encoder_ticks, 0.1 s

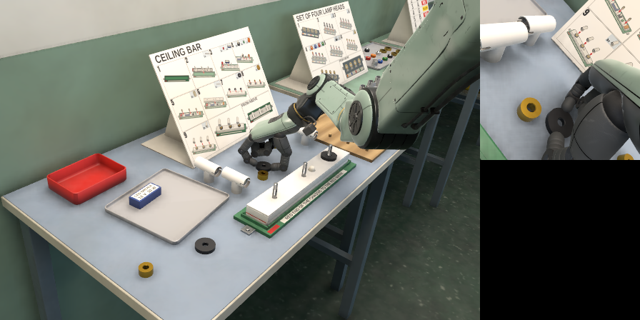R joints 50 31 50 36 -69 -76, 564 -383 -2, 0 0 -100, 96 29 0, 21, tips 23 29 129, 23 83 130, 8 54 76, -14 51 67. Torso joints 729. Base. Camera 57 527 624, 47 -73 -50, -82 -57 7
2612,2405,2617,2458,1258,1182,21,23,29,129,23,83,130,8,54,76,-14,51,67,729,0,0,2048

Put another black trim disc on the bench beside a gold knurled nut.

2613,2401,2620,2460,1262,1183,5,23,34,127,23,77,128,8,53,77,-14,51,67,729,0,0,2048
